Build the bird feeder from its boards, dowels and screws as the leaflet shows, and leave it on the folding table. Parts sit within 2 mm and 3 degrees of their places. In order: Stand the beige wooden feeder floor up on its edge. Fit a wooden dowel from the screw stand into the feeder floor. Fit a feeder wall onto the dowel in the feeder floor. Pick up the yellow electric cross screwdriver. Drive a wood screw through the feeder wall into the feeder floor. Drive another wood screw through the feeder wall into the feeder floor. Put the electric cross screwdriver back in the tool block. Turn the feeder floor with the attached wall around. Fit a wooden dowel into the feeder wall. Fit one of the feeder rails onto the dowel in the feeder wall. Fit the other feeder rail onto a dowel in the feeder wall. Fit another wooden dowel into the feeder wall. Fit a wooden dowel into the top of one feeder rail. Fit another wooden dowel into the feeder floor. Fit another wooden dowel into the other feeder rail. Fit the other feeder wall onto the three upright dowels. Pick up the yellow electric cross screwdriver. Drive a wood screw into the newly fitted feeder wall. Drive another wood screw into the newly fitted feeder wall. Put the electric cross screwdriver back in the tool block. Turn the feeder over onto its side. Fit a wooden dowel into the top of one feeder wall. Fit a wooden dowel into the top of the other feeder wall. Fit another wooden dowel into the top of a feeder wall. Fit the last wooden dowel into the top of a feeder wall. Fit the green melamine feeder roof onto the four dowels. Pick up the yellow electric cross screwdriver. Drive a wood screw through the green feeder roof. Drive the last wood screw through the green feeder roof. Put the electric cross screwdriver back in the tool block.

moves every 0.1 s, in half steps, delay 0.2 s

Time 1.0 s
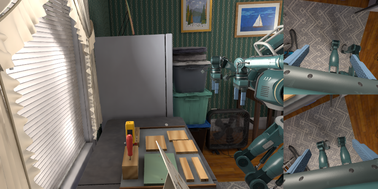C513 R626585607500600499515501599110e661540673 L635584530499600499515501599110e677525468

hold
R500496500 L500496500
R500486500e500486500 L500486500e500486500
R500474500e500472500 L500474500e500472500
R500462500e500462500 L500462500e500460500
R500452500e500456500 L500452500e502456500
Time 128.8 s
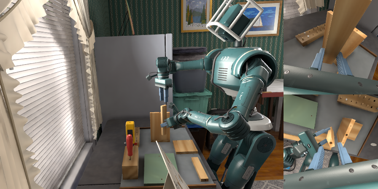C513 R529579533501600498449502586036e548538605 L529614534451550571582500557032e582574425

hold
hold
hold
R500512500
R498526500
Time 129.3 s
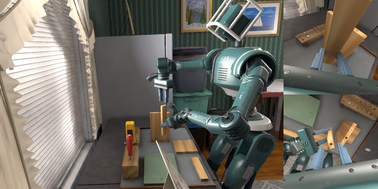C513 R528580533501600499443501582036e547538604 L529614534451550571582500557032e582574425

R498548500500500502500
R498564500
R500574500
R500574500
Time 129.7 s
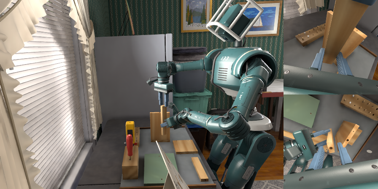C513 R528589533500600500443500582036e548542605 L529614534451550571582500557032e582574425

R500568500
R500558500
R500538500
R500520500
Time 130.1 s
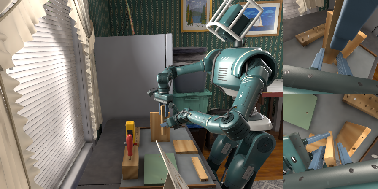C513 R528603533500600500443500582036e549549605 L529614534451550571582500557032e582574425

hold
R500502500
R500500500498500500464
hold
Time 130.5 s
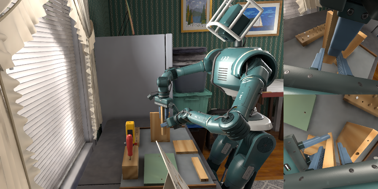C513 R528606533500600500443500582036e550550605 L529614534451550571582500557032e582574425

hold
hold
hold
hold
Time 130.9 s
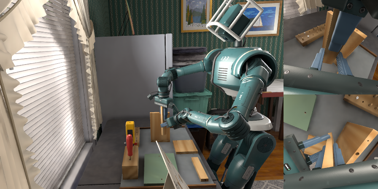C513 R528606533500600499443501582015e550551606 L529614534451550571582500557032e582574425

hold
hold
L500500500500500500520
hold
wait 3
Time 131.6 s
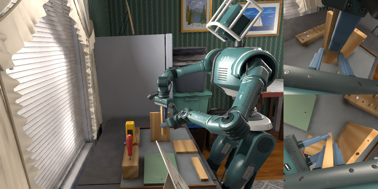C513 R528606533500600499443501582014e550550606 L529614534451550571582500557042e582574425

hold
L506494492
L516484478
R500492500500508500500 L525464461
R500478500500524500500 L525438449
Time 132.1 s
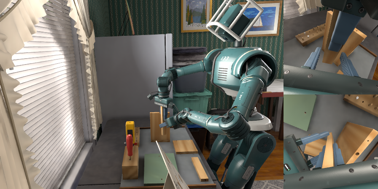C513 R528606533500600499443501582014e550550606 L530614534451550571582500557052e582574424

R498462502500542500500 L521422434
R498446504502560498500 L516422418
R498438504500572498500 L514450418
R498434502500574498500 L515492432
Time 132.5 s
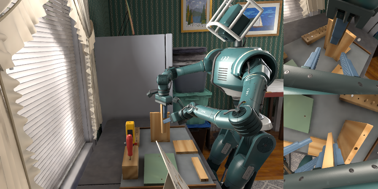C513 R528601533500600499462501593014e549548606 L535600521451550571582501557052e590559410

R498438504500574498500 L513516456
R496440506500576500500 L506512480
R496442508502578500500e496460504
R496444510502576500500e496442506
